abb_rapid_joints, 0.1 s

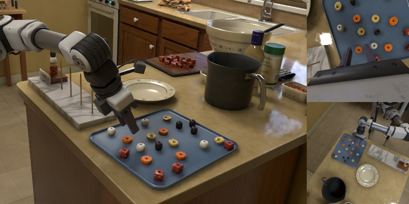R joints -45 101 74 132 98 90 -81, 654 -147 55, 46 -6 -88, -12 -99 0, 38. Torso joints 565. Camera 142 -720 466, 66 63 -41, 71 -70 7
MoveAbsJ [-45.0,101.4,74.0,131.9,98.4,89.7,-81.3], vmax, fine, tool0;
g_MoveTo 37.6;
Set_torso [565.4];

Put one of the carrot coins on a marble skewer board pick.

MoveAbsJ [-45.2,100.6,75.5,132.6,99.9,88.9,-81.3], vmax, fine, tool0;
